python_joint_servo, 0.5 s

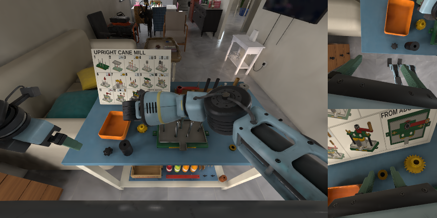R joints 109 -12 -112 64 51 -65 95, 604 120 21, 64 1 -77, 0 -100 -1, 44. L joints 117 80 -79 143 93 -92 53, 342 311 185, 16 -2 -99, -18 -98 -1, 110. Torso joints 423. Base. Head 0 48. Camera 184 0 509, 67 0 -74, 0 -100 0
right.servo_j([1.899, -0.214, -1.958, 1.114, 0.885, -1.132, 1.655])
right.gripper.move(0.044)
left.servo_j([2.047, 1.395, -1.387, 2.491, 1.618, -1.607, 0.919])
left.gripper.move(0.110)
torso.move(0.423)
base.move(0.000, 0.000, 0.000)
head.move(0.000, 0.838)

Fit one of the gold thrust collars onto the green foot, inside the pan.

right.servo_j([1.892, -0.217, -1.961, 1.106, 0.879, -1.127, 1.657])
right.gripper.move(0.004)
